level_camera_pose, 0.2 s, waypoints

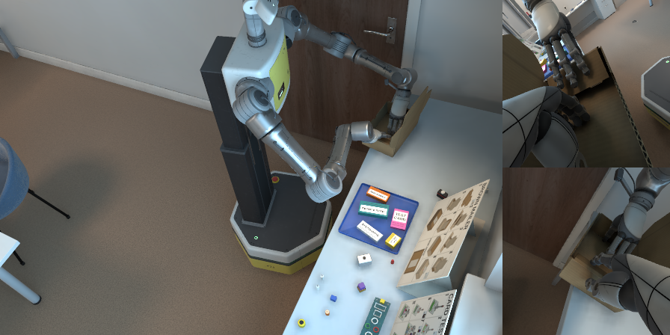R 248 1753 1366, -8 99 -10, 64 13 76, 49, tips 26 88 116, 35 142 117, 6 164 112, -24 157 105. L 390 1789 1524, 0 100 -1, 38 0 92, 75, tips 11 -5 134, 25 -97 135, 7 -96 135, -11 -97 131. Base. Camera 2587, -12 79 60, 99 15 0
R562938592492599490564513576049t500500500i500500500m500500500r500500500 L597947631500600499538500592075t500500500i500500500m500500500r500500500 B500500500

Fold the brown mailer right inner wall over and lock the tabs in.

R563940592492599490564513576043t500502498i500496503m500495505r501493507 L597951632500600500538500592073t500498500i500502501m500500501
